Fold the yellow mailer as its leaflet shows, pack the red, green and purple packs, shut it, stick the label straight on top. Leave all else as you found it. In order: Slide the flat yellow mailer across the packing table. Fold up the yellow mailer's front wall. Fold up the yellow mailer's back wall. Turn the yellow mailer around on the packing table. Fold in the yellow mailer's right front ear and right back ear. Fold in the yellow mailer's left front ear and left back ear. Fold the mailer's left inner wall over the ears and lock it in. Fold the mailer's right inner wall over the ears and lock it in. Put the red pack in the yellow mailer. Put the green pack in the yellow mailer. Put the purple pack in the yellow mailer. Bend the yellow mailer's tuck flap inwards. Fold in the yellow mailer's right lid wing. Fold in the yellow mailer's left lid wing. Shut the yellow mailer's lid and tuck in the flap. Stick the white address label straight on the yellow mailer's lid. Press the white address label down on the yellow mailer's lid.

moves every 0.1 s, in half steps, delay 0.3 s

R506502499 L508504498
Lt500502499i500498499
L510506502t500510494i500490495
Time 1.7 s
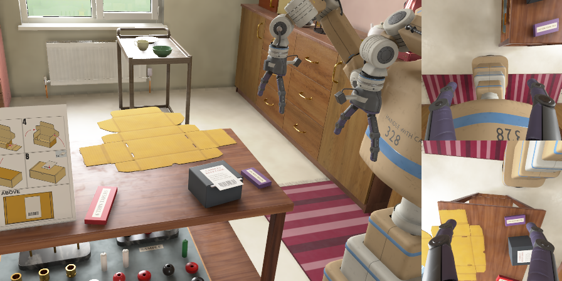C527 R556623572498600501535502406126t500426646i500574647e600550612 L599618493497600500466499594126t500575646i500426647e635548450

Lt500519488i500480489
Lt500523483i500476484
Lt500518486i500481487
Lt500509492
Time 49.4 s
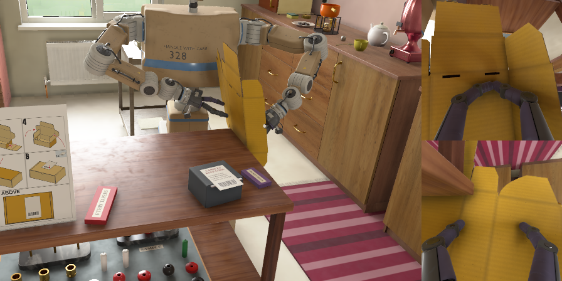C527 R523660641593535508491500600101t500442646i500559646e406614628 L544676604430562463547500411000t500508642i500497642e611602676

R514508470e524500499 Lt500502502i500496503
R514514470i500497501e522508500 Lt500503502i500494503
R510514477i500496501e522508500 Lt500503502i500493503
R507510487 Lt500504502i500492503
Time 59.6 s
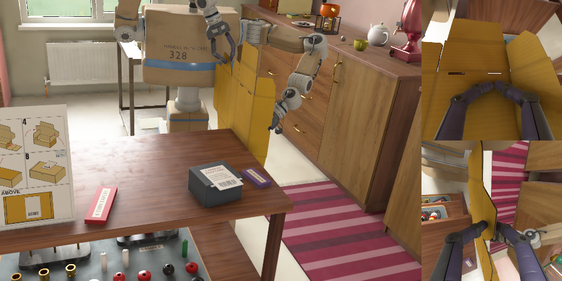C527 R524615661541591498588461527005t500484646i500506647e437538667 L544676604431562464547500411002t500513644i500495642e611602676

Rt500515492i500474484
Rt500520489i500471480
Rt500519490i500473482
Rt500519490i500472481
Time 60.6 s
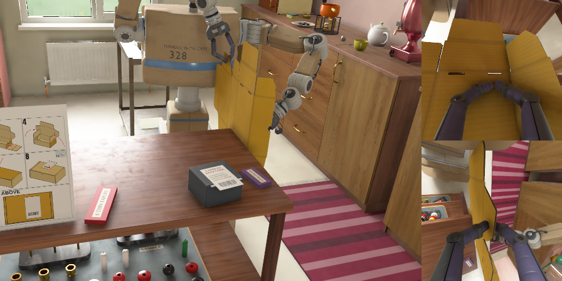C527 R524615660541591498588461527000t500488645i500502646e437538667 L544676604431562464546500411002t500513644i500495642e611602676

R447504485507500478500
R442506483508500476500e413524457 Li500492504
R434512480509500473500e401534456 L488492499500502500500
R431516479509500470500e397548456
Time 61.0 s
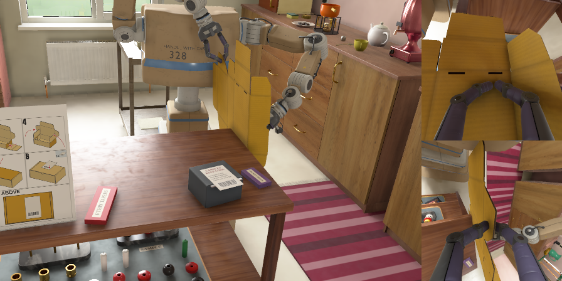C527 R519615659549587500584453526000t500489645i500502646e426539661 L544675604430562464546500411002t500513645i500494642e611601676

R432518481509500470500 L487494500
R434520482510500472500 L487494500
R440524484509500473500 L487494500500502500500
R440528484509500473500
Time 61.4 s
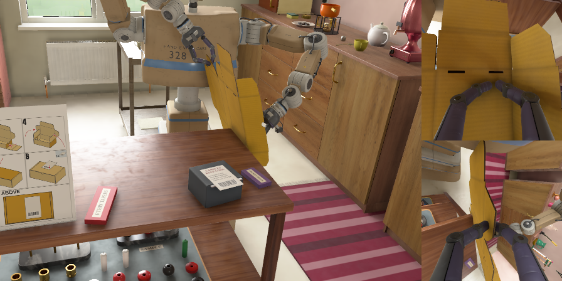C527 R506617655566575505573435523000t500489645i500502646e405545653 L544675604430562464546500411004t500514645i500493643e611601676

R442532483509500473500
R442536483509500473500 L489498501
R445540485509500473500 L489498501499502498500
R447542485509498473500 L489498501
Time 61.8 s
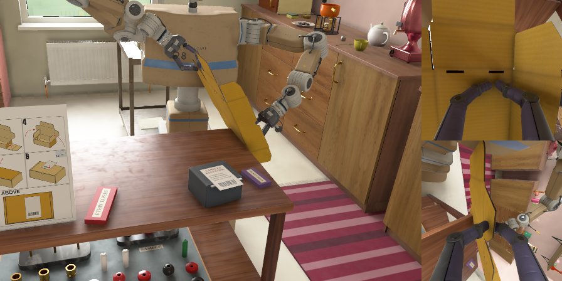C527 R495622651578562508560422519000t500489645i500502646e384561647 L544674604430562464546500411004t500514645i500493643e611601676

R450544485509498473500e436600528
R452548484508500471500e448600534 L489500501
R455550487508500471500e460584532 L489500501502500499500e494506492
R458552488509500473500e473570527 Le492502488
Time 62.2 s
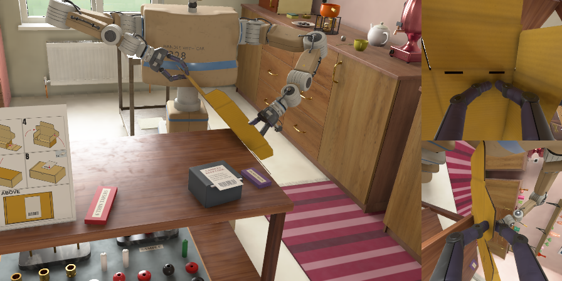C527 R484629648588545512544411513000t500489645i500502646e366582649 L543674604431563464545499411004t500514645i500493643e611600676

R463552490509500473500e487562518 L489502501
R463556490509500473500 L487502502
R467558492509500473500
R470562493509500473500 L487504502
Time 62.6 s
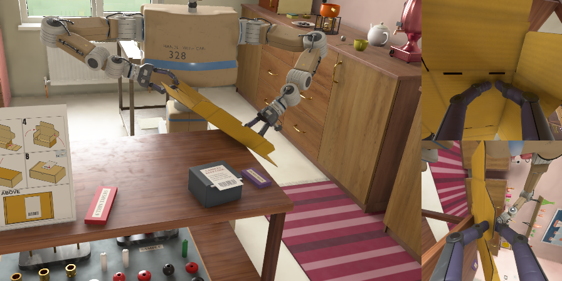C527 R474640644596524515523403507000t500489645i500502645e358600656 L543673604432563464546499411004t500514645i500492644e611600675

R472564494509500473500 L487504502
R477564494509502470500 L487506502502502499500
R480564497510502472500 Lt500501501i500495502
R483562498510500475500 L490508503
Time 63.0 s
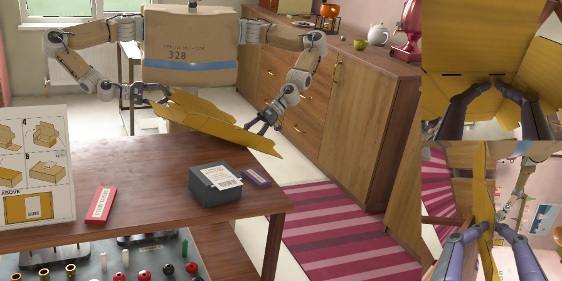C527 R467652642599504516504400501000t500489645i500502645e358611657 L543673604432563464546499411005t500513644i500492644e611599675

R486556498508498476500 Li500496502
R487548497505498479500 L491508505t500501501
R489538497505500484500 L493508504i500498501
R489530492506500486500 L490508503i500497501
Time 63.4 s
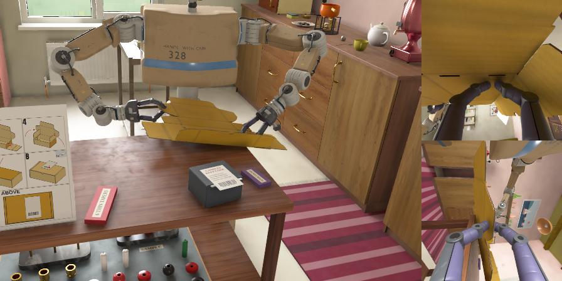C527 R463665641598484515485401495000t500489645i500502645e365628655 L542673603432563464546498411005t500512644i500491644e610599675

R487518489504498491500 L490508503504500498500
R486504487503498496500 L492508502t500503502
R485498483502496499500 L490508503
R483496480500494500500 L487508502
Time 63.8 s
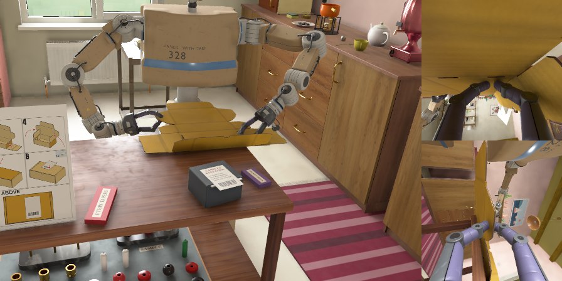C527 R460674640595472516473404491000t500489645i500502645e372644660 L540673603431563464545499411005t500511644i500490645e610600674

R479496477500494500500 L485508501
R478496475500494500500 L483508502i500498501
R476496474500492500500 L480508501
R477496473500490500500 L480508501i500498501
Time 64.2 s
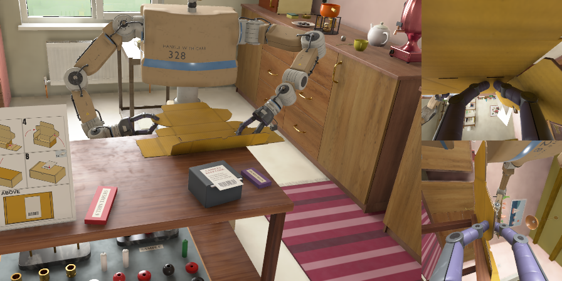C527 R457675637594470518472405489000t500489645i500502645e374647662 L538673603432564464545499411005t500511644i500489645e609600673

R486496482
R495496494
hold
hold
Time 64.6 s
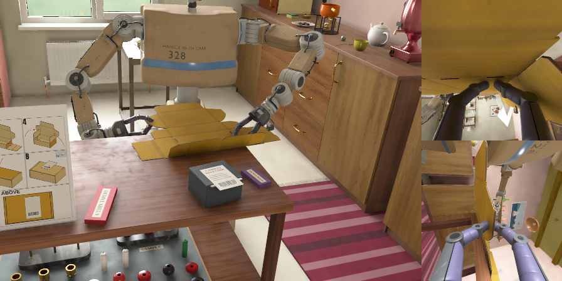C527 R452675632593470523472405488000t500489645i500502645e377649661 L535673602432564464545499411007t500512645i500488645e607600671

hold
hold
R505498502
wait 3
Rt500510496i500483491
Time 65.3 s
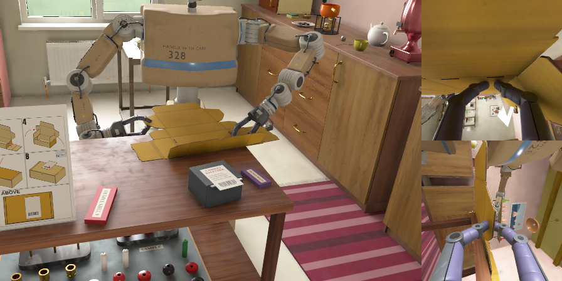C527 R451675630592470525473405487000t500489645i500502645e377649661 L534673602432564464545499411007t500512645i500488645e607600671

Rt500501500i500498500
Rt500498500i500502500
Rt500496500i500504500
Rt500491500i500514500
Rt500476500i500529500
R501496502t500468500i500535500
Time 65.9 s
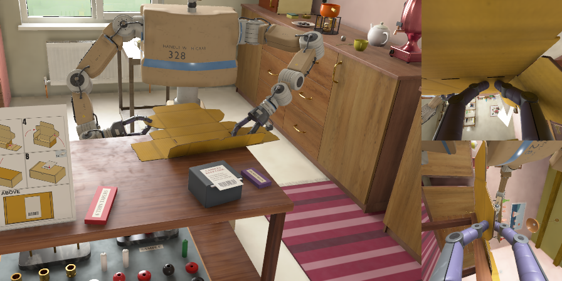C527 R451675630592470525473405487000t500487645i500504646e378649661 L534673602432564464545499411008t500513645i500488645e607600671

Rt500464500i500538500
Rt500475500i500529500
Rt500489500i500518500
hold
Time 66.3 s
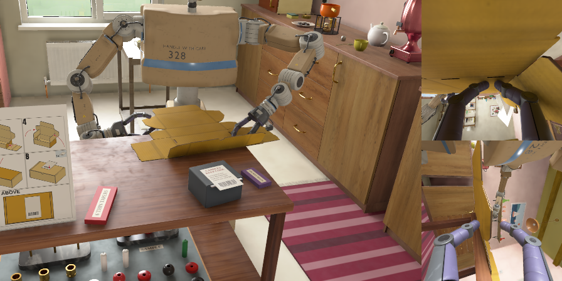C527 R451675630592470525473405487048t500464646i500529647e378649661 L534673602432564464545499411008t500513645i500488645e607600671

Rt500501500
hold
hold
R496498500
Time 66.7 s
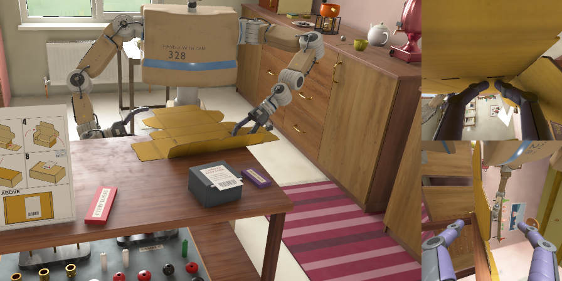C527 R451674630592470525473405487100t500441646i500557647e378649661 L534673602432564464545499411008t500513645i500488645e607600671

R484498495
R474498489
R466500486e513512504
R464502483e519514502
R463506476e526514493
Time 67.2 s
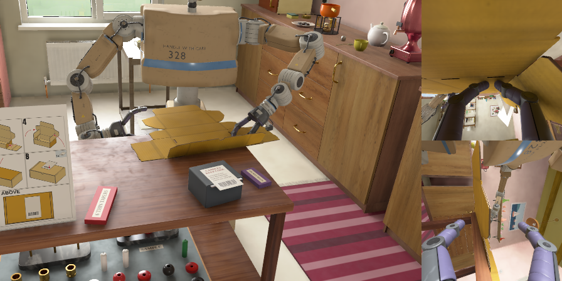C527 R450675630592470525473405487099t500442646i500557647e378650661 L534673602432564464545499411008t500513645i500488645e607600671

R471508479497500499500e526512489
R483508489492502497500e522508491
R493508499482508496500e513508500
R496508506468514494500e506508508
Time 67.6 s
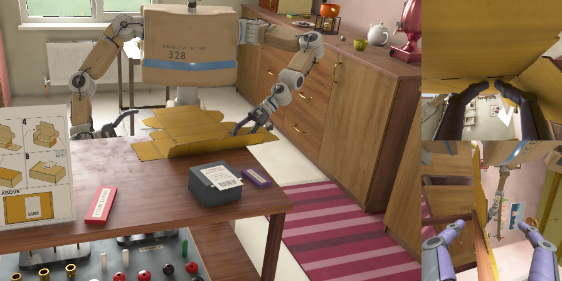C527 R441676625592470525473405487099t500442646i500557647e380652661 L534673602432564464545499411008t500513645i500488645e607600671

R497510511453520495500e502510513
R497510513438526494500
R496510513432530490500
R497510515427532488500
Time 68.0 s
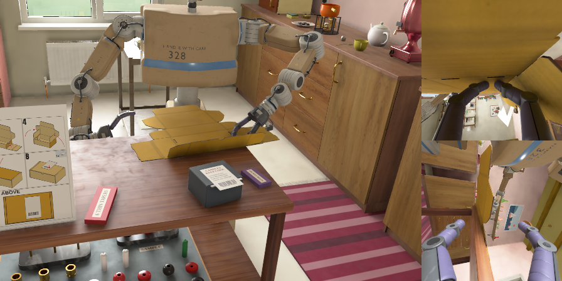C527 R440678624593471523470405501099t500442646i500557647e383653661 L534673602432564464545499411008t500513645i500488645e607600671

R496508513427532490500e496510522
R496506513427532490500e498510521
R496506513429530489500
R498508514427532490500e506516524
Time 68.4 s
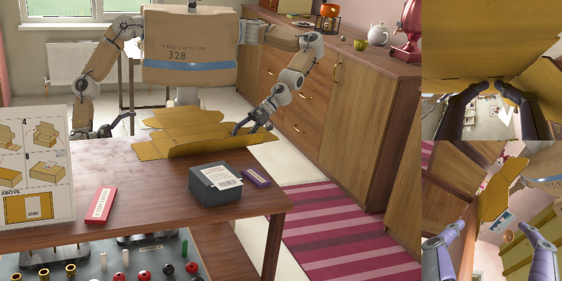C527 R439681626596475515471422556099t500442646i500557647e383656666 L534673602432564464545499411008t500513645i500488645e607600671

R498506514430532491500e498512523
R496504513436530493500e498510521
R497504511445526494500e503510519
R498504510458520497500e500506513
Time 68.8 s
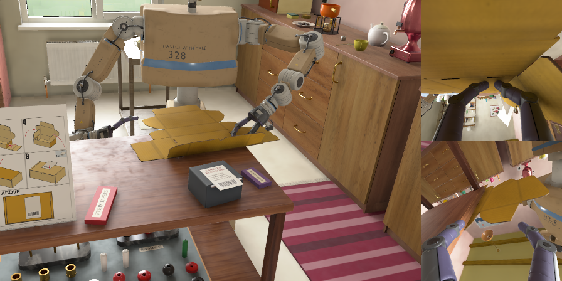C527 R438683628597475507482457588099t500442646i500557647e383659670 L534673602432564464545499411008t500513645i500488645e607600671

R511500508472514499500e496500506
R534498509487510500500e496496493
R553494511496508502500e500490478
R561490514e493476461
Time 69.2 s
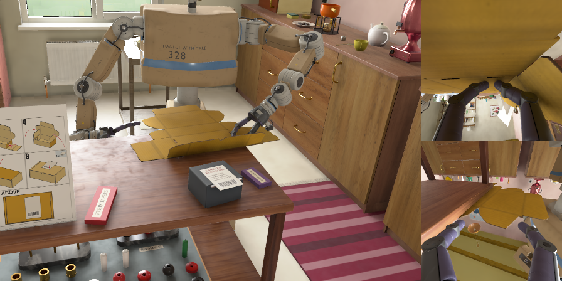C527 R437684630596473500499495600099t500442646i500557647e382660674 L534673602432564464545499411008t500513645i500488645e607600671

R562490515500504500500e487464448
R563494517501504502500e488460446
R567498517502504504500e493464452
R591496520502504504500e501468459
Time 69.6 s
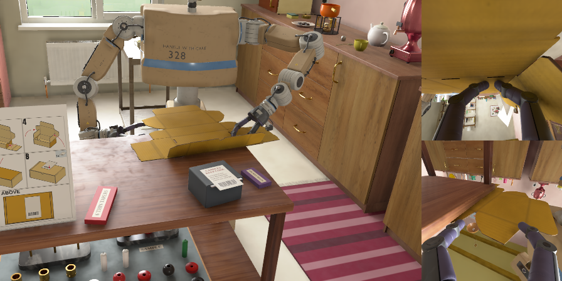C527 R448683632596473496505501600099t500442646i500557647e381658671 L534673602432564464545499411008t500513645i500488645e607600671

R617494530502504504500e513480464
R619492535
R610494534
R604494532
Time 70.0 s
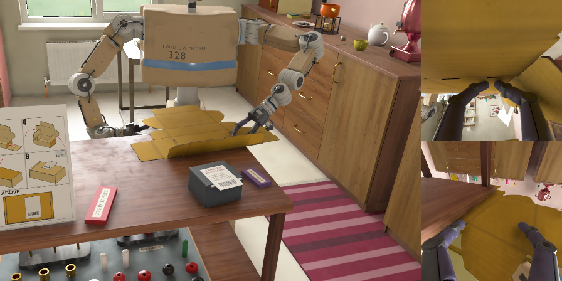C527 R465683635596474492509500600099t500442646i500557647e380651661 L534673602432564464545499411008t500513645i500488645e607600671

R600494532
R595494532
R585494530
R550494519
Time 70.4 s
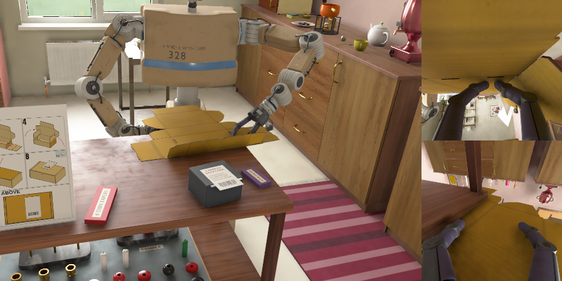C527 R487682642596475491509500600099t500442646i500557647e388652656 L534673602432563464545499411008t500513645i500488645e607600671

R517496507
R501498502
hold
hold
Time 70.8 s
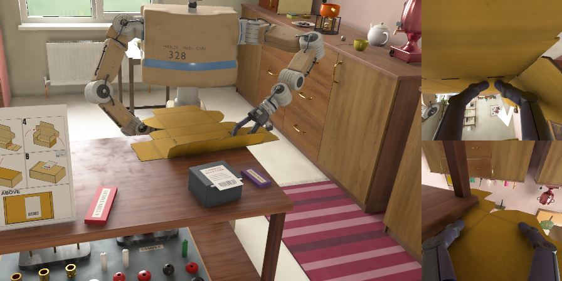C527 R501681646596475491509500600099t500442646i500557647e398656655 L534673602431563464545499411008t500513645i500488645e607600671

hold
R498498501
hold
R498498501
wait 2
R508490507499500503500 L500516504501500502500
R520480512500500504500 L501520506500500504500
R527472513501500506500 L501522506
R529468512501498511500 L501522506503500501500
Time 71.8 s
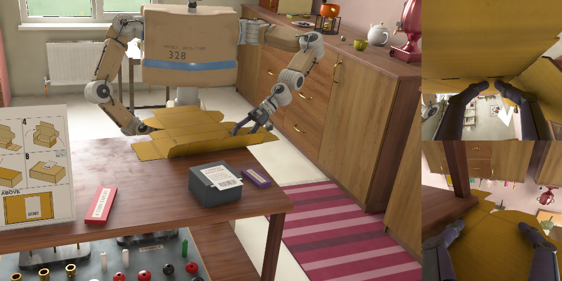C527 R501681646597475491509500600099t500442646i500557647e398655655 L534673602431563464545499411008t500513645i500488645e607600671

R529460512501494520500
R532450510500488527500
R532442501499482537500 Li500499501
R531436491498478544500t500499500 Lt500498500i500501501
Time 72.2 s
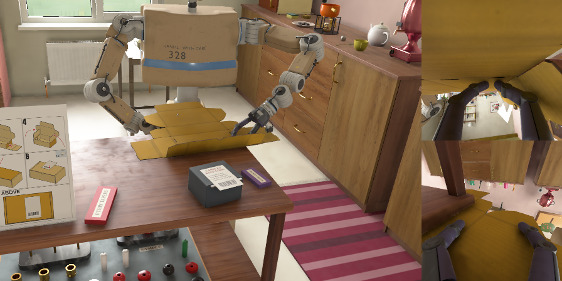C527 R506677649598480491509499600099t500442646i500557647e398652651 L534673601429560463545498411008t500512645i500488645e607602671

R527440473497484547500 Lt500496499i500501501
R526446459494492546500t500497500 Lt500495498i500501501
R526458455495496543500t500498500
R525468456495498539500
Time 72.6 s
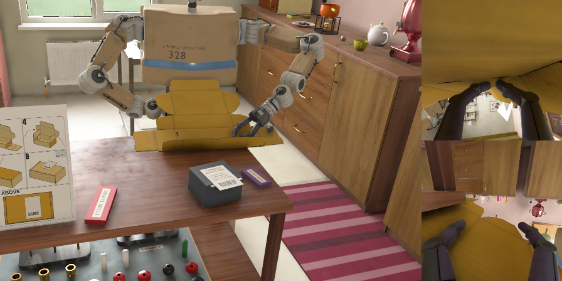C527 R512668650600505501499499600098t500444646i500557647e397635638 L534672601429559462545498411007t500515646i500491643e608602672

R523476457496498527500
R518486457498498517500 Lt500498500i500499501
R517496460t500495500 Lt500503502i500493503
R518502461497500504500t500495499
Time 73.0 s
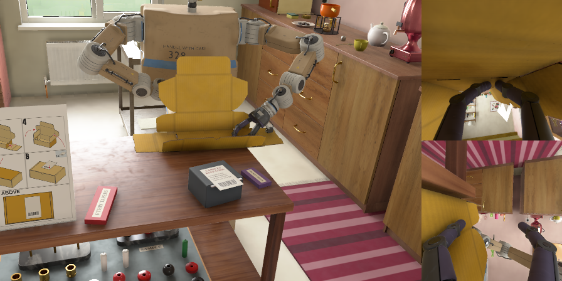C527 R516662643595530504496499600098t500443646i500557647e402611628 L534673601429559462545497411005t500514645i500492644e607602672

R516510465t500494499 Li500494502
R516512465 Lt500502502i500493502
R512512471t500494499 Lt500502502i500493502
R508508480t500494499 Li500492503
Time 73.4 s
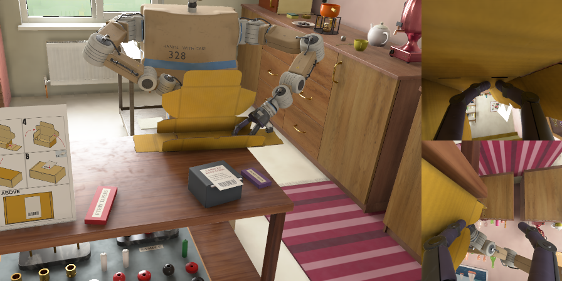C527 R520661635591541505495500600098t500443647i500557647e407605627 L534673601429560462545497411008t500515645i500490645e608602672

Rt500492499 Lt500503502i500492503
R504502494 Lt500504502i500491503
Rt500490499
R503500496 Li500490503
